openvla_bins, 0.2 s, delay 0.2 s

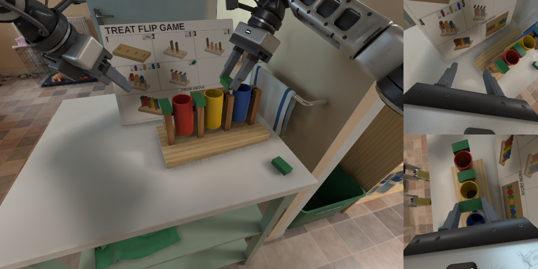R 70 -136 447, -47 76 44, -35 -62 70, 46. L -193 -117 402, 28 28 92, 87 33 -37, 59. Base. Camera 377, 0 -75 -67

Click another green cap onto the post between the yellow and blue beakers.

128 128 128 128 128 128 80 128 128 128 128 128 128 137 128 128 128
